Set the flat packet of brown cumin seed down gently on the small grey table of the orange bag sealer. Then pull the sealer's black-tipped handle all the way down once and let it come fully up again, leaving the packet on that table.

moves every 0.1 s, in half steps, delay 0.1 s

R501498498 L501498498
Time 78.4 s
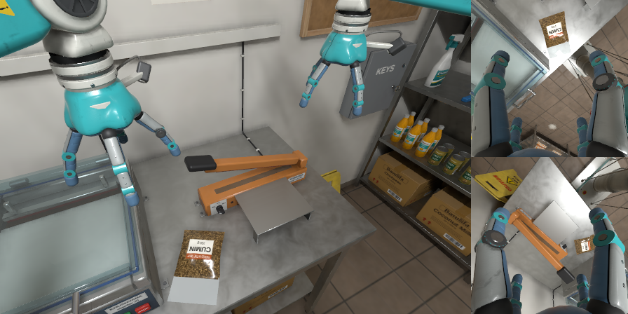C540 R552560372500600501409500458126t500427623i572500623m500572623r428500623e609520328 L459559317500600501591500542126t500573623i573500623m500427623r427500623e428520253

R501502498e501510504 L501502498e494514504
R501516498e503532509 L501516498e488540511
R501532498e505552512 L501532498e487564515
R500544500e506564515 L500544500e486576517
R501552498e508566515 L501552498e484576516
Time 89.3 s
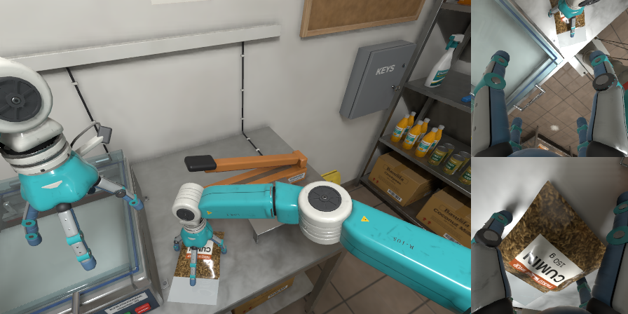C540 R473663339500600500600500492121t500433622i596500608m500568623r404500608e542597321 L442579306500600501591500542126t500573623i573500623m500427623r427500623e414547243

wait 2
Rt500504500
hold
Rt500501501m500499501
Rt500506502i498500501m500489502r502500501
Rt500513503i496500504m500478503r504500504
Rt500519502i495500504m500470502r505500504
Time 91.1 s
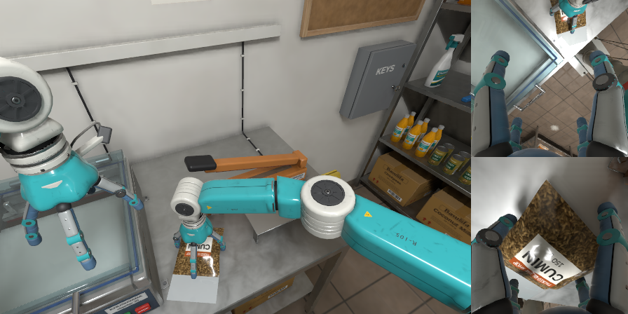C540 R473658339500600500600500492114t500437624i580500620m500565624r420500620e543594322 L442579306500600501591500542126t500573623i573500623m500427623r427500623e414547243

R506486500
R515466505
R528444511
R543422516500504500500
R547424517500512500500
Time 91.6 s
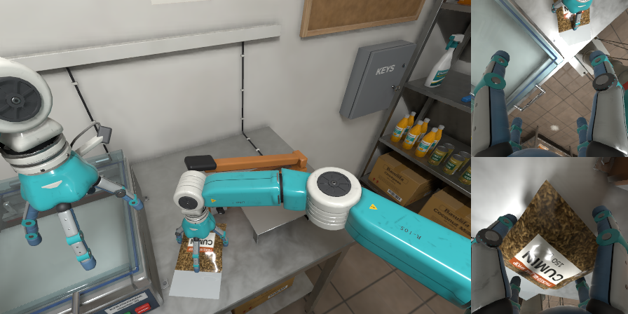C540 R478650341500600500600500492114t500438624i576500621m500565624r424500621e550587329 L442579306500600501591500542126t500573623i573500623m500427623r427500623e414547243

R541450516498526499500
R534476511498536499500
R530492512500538500500
R526498511500538500500
R525498508500538500500
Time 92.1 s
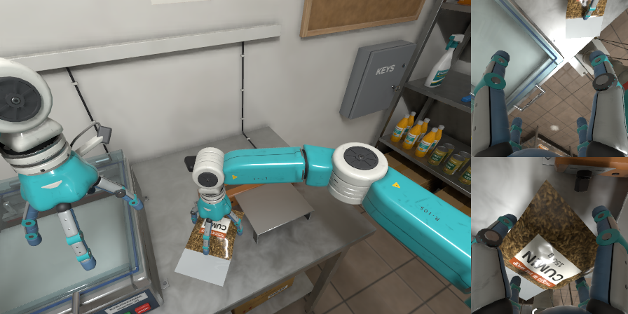C540 R487642345500600500594500465114t500438624i576500621m500565624r424500621e560583335 L442579306500600501591500542126t500573623i573500623m500427623r427500623e414547243

R525496508500536500500
R527496509499536497500
R527496509499538497500
R525498508500538500500
R525498508500538500500
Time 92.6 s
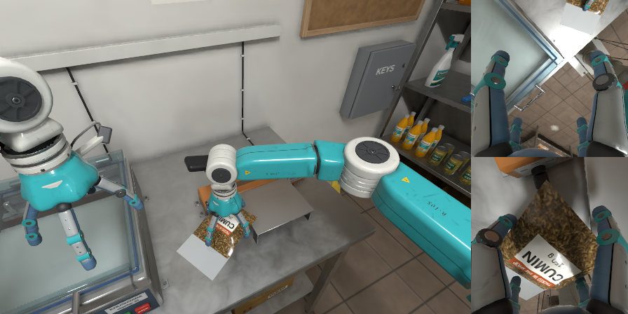C540 R494642348500600500575500434114t500438624i576500621m500565624r424500621e566582338 L442579306500600501591500542126t500573623i573500623m500427623r427500623e414547243

R527496509500538500500
R526496511500538500500
R525498508500536500500
R525498508500536500500
R525496508500538500500
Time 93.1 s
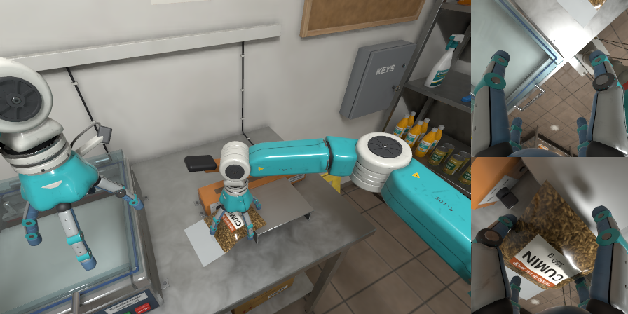C540 R501642351500600500548500412114t500438624i576500621m500565624r424500621e573581341 L442579306500600501591500542126t500573623i573500623m500427623r427500623e414547243

R525496508500538500500
R527496509501538498500
R525496508501536498500
R524496510500538500500
R524498510500538500500
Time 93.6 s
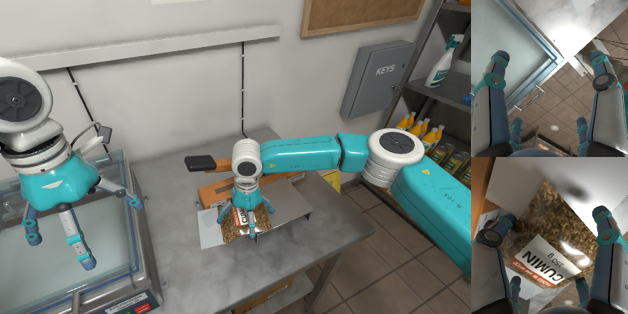C540 R508642354500600500513500401114t500438624i576500621m500565624r424500621e579580342 L442579306500600501591500542126t500573623i573500623m500427623r427500623e414547243

R527498509500536500500
R527496509500536500500
R527496509500538500500
R525498508500538500500
R525498508500538500500
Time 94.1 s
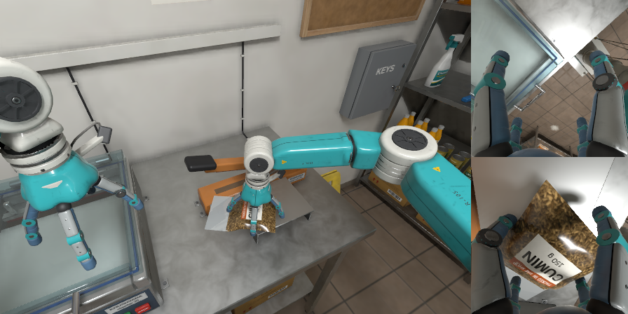C540 R514642356500600500481500402114t500438624i576500621m500565624r424500621e585580343 L442579306500600501591500542126t500573623i573500623m500427623r427500623e414547243

R525496508500538500500
R524496510500538500500
R525496508500536500500
R527496509500536500500
R526496511500538500500
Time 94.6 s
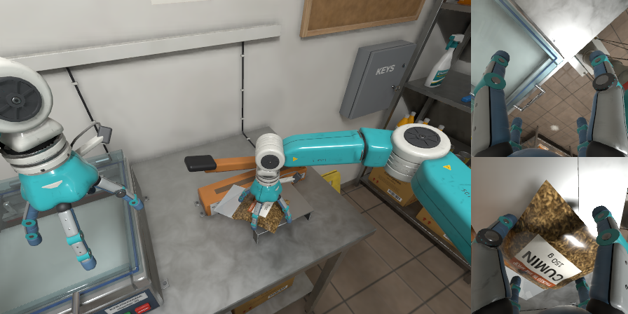C540 R521642359500600500445500417114t500438624i576500621m500565624r424500621e592579344 L442579306500600501591500542126t500573623i573500623m500427623r427500623e414547243

R524498510500538500500
R525498508500538500500
R525496508501538498500
R524496510501536498500
R521498513500534500500
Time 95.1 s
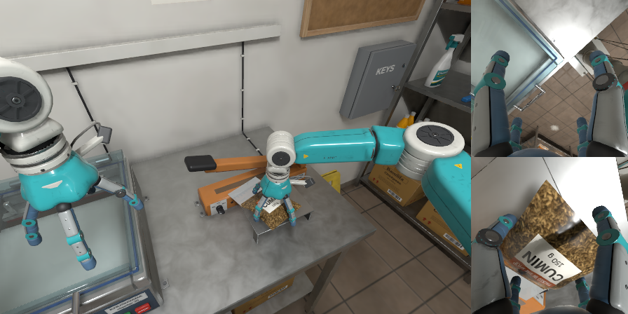C540 R528643362500600500419500442114t500438624i576500621m500565624r424500621e598578344 L442579306500600501591500542126t500573623i573500623m500427623r427500623e414547243

R512502521500528500500
R499506535500520500500
R488510542500510500500
R484508537500504500500
R488504523
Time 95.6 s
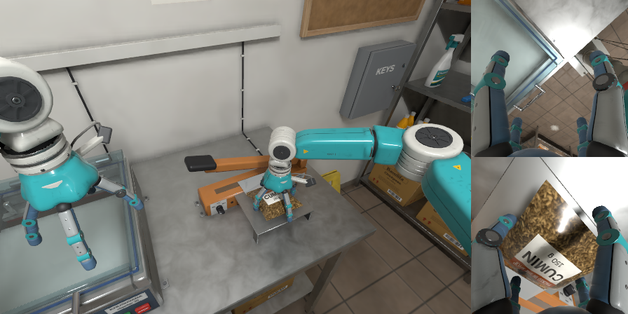C540 R528645371500600500409500458114t500438624i576500621m500565624r424500621e594581345 L442579306500600501591500542126t500573623i573500623m500427623r427500623e414547243

R495500509
hold
hold
hold
R501498498
R501504498
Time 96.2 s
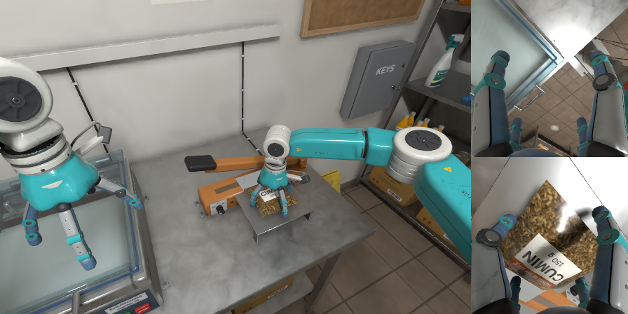C540 R527646373500600500409500459114t500438624i576500621m500565624r424500621e593581345 L442579306500600501591500542126t500573623i573500623m500427623r427500623e414547243

R501508498
R501508498
R503506499t500518501m500470502
R501496498
hold
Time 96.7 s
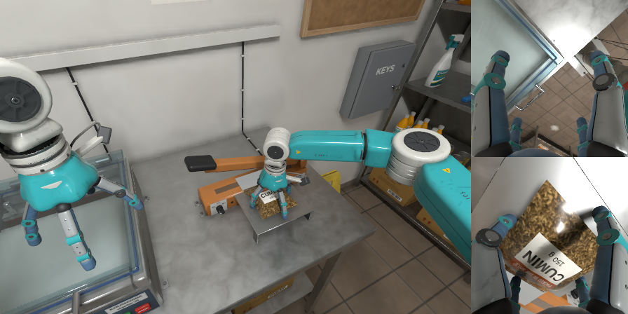C540 R527648373500600500409500459114t500437623i576500621m500565624r424500621e592582345 L442579306500600501591500542126t500573623i573500623m500427623r427500623e414547243

hold
hold
hold
hold
R503498499t500514501m500476502
Rt500505501m500491502
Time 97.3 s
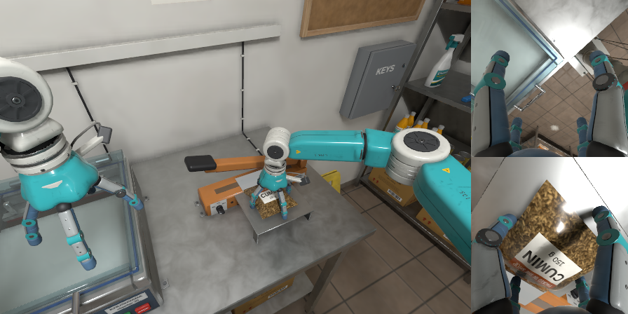C540 R527648373500600500409500459114t500437623i576500621m500565624r424500621e592582345 L442579306500600501591500542126t500573623i573500623m500427623r427500623e414547243

Rt500499500m500501500
Rt500498500m500502500
R501498498t500497500m500503500
Rt500497500m500504500
Rt500493500i509500496m500505500r492500496
Ri512500494r484500491
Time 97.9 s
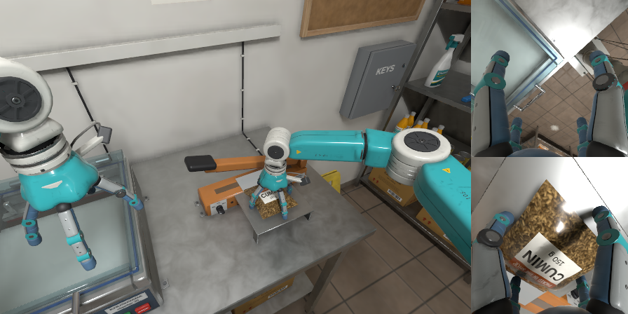C540 R527648373500600500409500459125t500431623i577500621m500570623r423500621e593582345 L442579306500600501591500542126t500573623i573500623m500427623r427500623e414547243

Ri514500492
Ri511500492r486500491
R506494489t500499500i509500493
R513488473i507500494r495500496
R517470466
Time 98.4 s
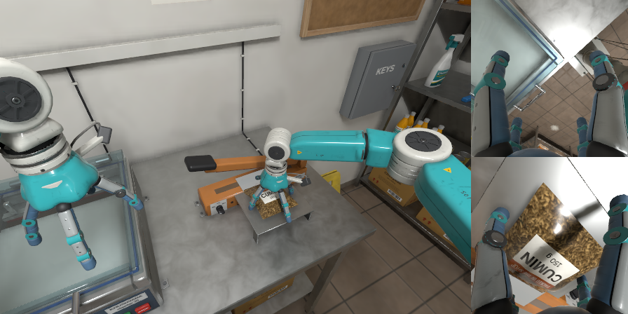C540 R528647371500600500409500459126t500427623i593500611m500572623r406500610e595581345 L442579306500600501591500542126t500573623i573500623m500427623r427500623e414547243

R517448468t500501500r498500498
R508426475504500501500t500509500m500492500
R497406482511500506500t500512500m500488500
R489396488516500507500t500512500
R486394491520500509500t500509499m500490499
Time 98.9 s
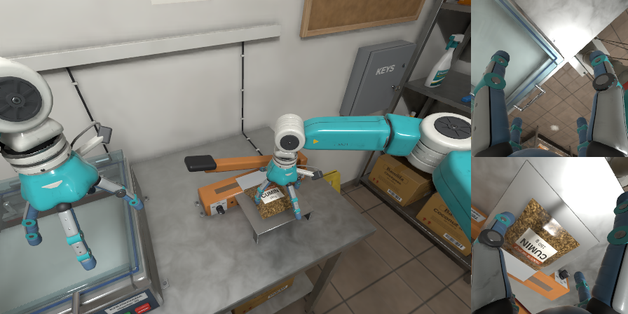C540 R529627365497600508409500459110t500438623i596500609m500562624r406500610e601570343 L442579306500600501591500542126t500573623i573500623m500427623r427500623e414547243

R473398498522500511500t500507500m500490500
R458408507522500511500t500505500m500489500
R437424517522500509500t500505500m500488500
R422444527520500509500t500506500m500489500
R413464535518500508500t500507500m500496500
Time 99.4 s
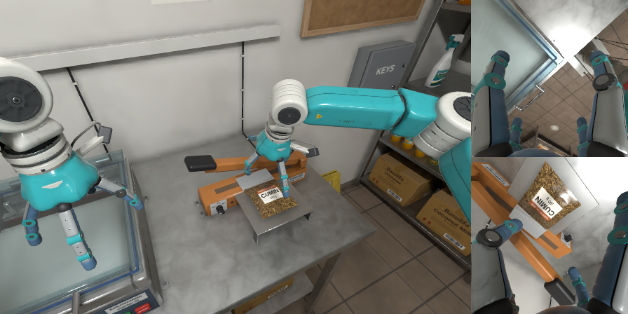C540 R517606368488596526409500459089t500446623i596500608m500549623r406500610e596561340 L443579306500600501591500542126t500573623i573500623m500427623r427500623e414547243

R409476540516500507500t500508500m500496500
R407482541516500507500t500508500
R405484540516500507500t500499500i500500501m500493499
R417494536515500507500t500498500i501500500m500498500
R434510527513500506500t500502500m500497500
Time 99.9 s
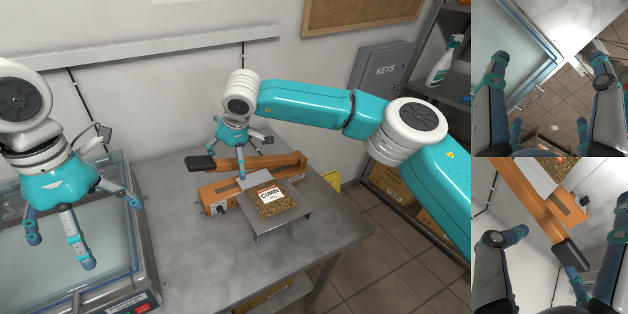C540 R490601381482590540409500459074t500453623i596500608m500541623r406500610e567562335 L442579306500600501591500542126t500573623i573500623m500427623r427500623e414547243

R458524518509500505500t500510499i497500502m500491499r500500499
R482530509t500503500i499500501m500501500r498500498
R495524503t500501500i501500499m500503500r497500497
Rr498500498
Rr498500498
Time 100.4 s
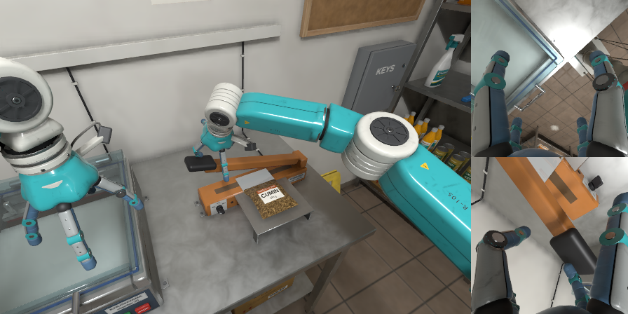C540 R484607384480588543409500459070t500458623i595500610m500541623r406500611e562566333 L442579306500600501591500542126t500573623i573500623m500427623r427500623e414547243

Rr498500498
Rr498500498
R501504496r498500498
R501514496
R497526497r498500498
R493534496r498500498
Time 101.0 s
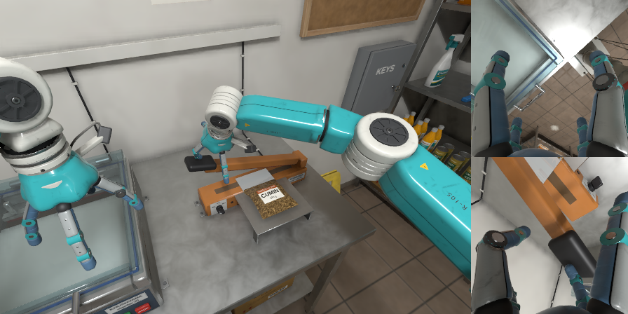C540 R484609383480588544409500459071t500458623i595500610m500542623r409500613e562568334 L442579306500600501591500542126t500573623i573500623m500427623r427500623e414547243

R488548492
R486560491
R486566491r496500497
R490568492
R492558493
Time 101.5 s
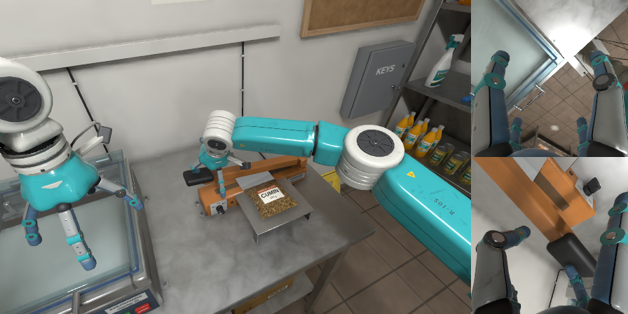C540 R481624382480588543409500459071t500458623i595500610m500542623r409500613e559576334 L442579306500600501591500542126t500573623i573500623m500427623r427500623e414547243

R495542496r497500497
R499524497m500501501r497500497
R501510498r497500497
Rr498500498
Rm500502501
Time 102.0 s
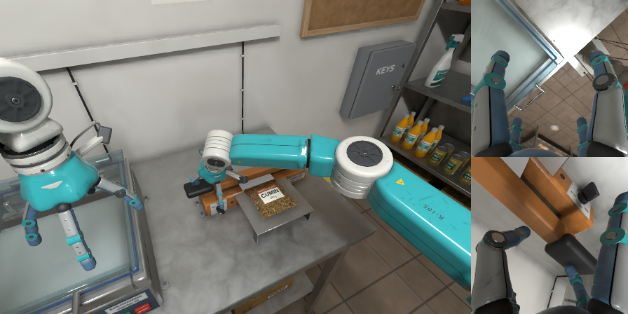C540 R480633381480588543409500459071t500458623i595500610m500542623r407500612e559579334 L442579306500600501591500542126t500573623i573500623m500427623r427500623e414547243

hold
R501500498r498500498
R501504498m500502500r498500498
R500508500r498500498
R500510500
R501512498
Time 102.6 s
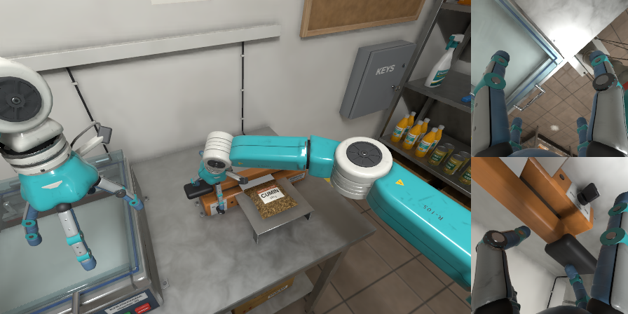C540 R480634381480588543409499459071t500458623i595500610m500542623r409500613e558580334 L443579306500600501591500542126t500573623i573500623m500427623r427500623e414547243

R501512498
R503516499m500503501
R500498500500500500500
R500496500501500498500
R500498500
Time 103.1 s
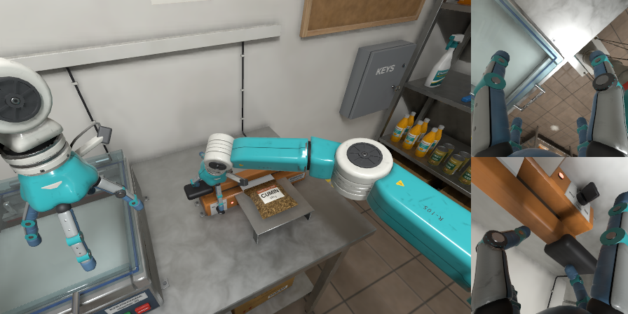C540 R480634381478587543409498459071t500458623i595500610m500542623r410500614e559580334 L443579306500600501591500542126t500573623i573500623m500427623r427500623e414548243

hold
Rm500503501
hold
R501496498499500496500
R503478497
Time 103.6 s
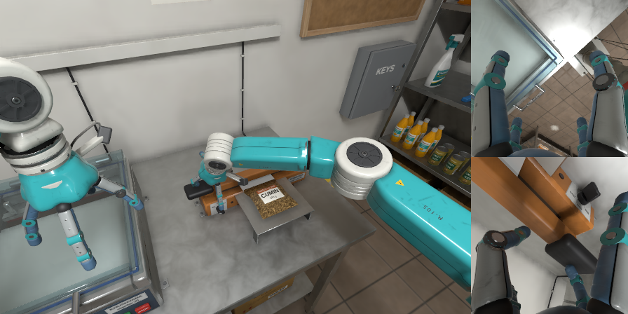C540 R480634382479587544409499459072t500458623i595500610m500543623r410500614e559580334 L443579306500600501591500542126t500573623i573500623m500427623r427500623e414547243

R505454497499500496500m500502501
R508434501501500496500
R510424503m500501500
R513422504
R515426505
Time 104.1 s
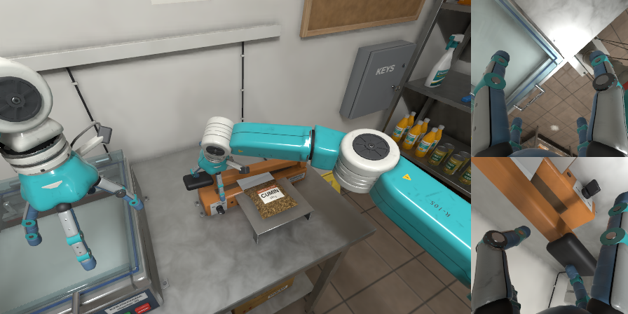C540 R481620382481588544409501459072t500458623i595500610m500543624r410500614e560572334 L442579306500600501591500542126t500573623i573500623m500427623r427500623e414547243

R511442504
R508456502m500501500
R504458501
R505452497t500495500m500505500
R509436484t500487500m500514499
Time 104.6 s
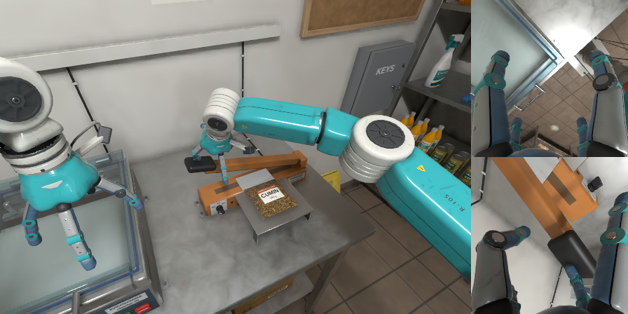C540 R484607383482588544409501459073t500458623i595500610m500544623r410500614e561566332 L442579306500600501591500542126t500573623i573500623m500427623r427500623e414547243

R517424468t500481500m500520499
R531428445t500474500m500525500
R543444426t500483500
R546456423
R543462428499500497500t500495499
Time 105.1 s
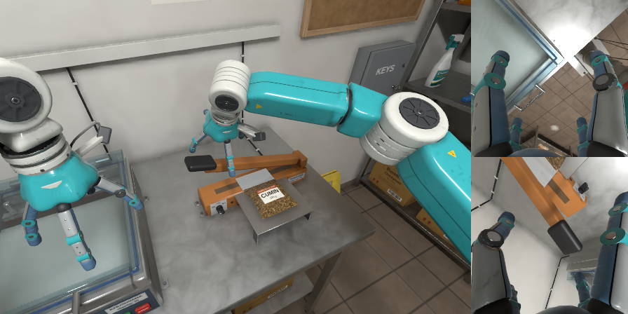C540 R491590370481588544409501459126t500430624i595500610m500572623r410500614e573554333 L443579306500600501591500542126t500573623i573500623m500427623r427500623e414547243

R531472445t500497500
R518480464t500498500
R510490482
hold
hold
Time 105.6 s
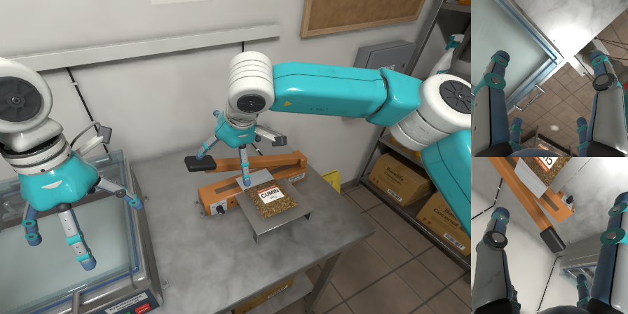C540 R497585360482588544409502459126t500427623i595500610m500573623r410500614e578550333 L442579306500600501591500542126t500573623i573500623m500427623r427500623e414547243

hold
hold
hold
hold
hold
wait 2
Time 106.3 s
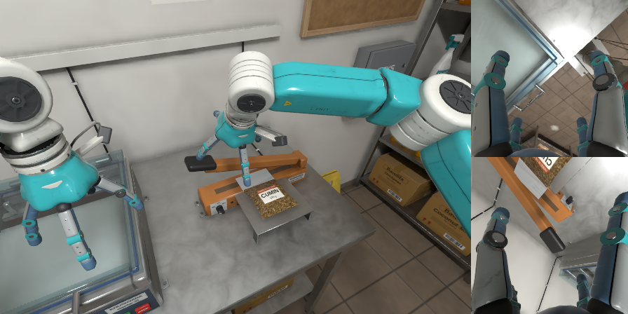C540 R497585360482588543409502459126t500427623i595500610m500573623r410500614e577550333 L442579306500600501591500542126t500573623i573500623m500427623r427500623e414547243

hold
hold
hold
hold
hold
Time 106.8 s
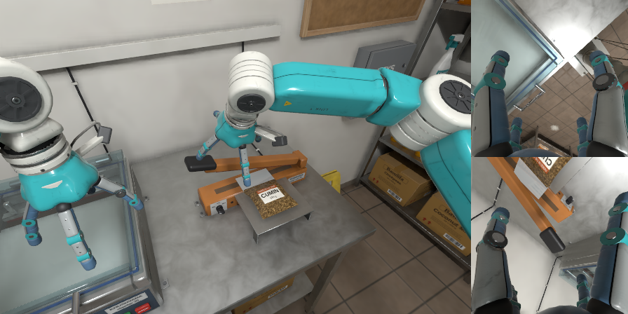C540 R497585360482588543409502459126t500427623i595500610m500573623r410500614e577550333 L442579306500600501591500542126t500573623i573500623m500427623r427500623e414547243

hold
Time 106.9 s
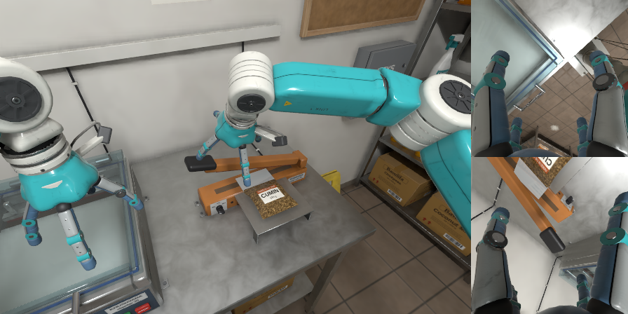C540 R497585360482588543409502459126t500427623i595500610m500573623r410500614e577550333 L442579306500600501591500542126t500573623i573500623m500427623r427500623e414547243

hold
hold
hold
hold
hold
hold
hold
hold
hold
hold
hold
hold
hold
hold
hold
hold
hold
hold
hold
hold
hold
hold
hold
hold
hold
hold
hold
hold
hold
hold
hold
hold
hold
hold
hold
hold
hold
hold
hold
hold
hold
hold
hold
hold
hold
hold
hold
hold
hold
hold
hold
hold
hold
hold
Rr497500497
hold
Rr498500498
hold
Rr497500497
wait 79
done
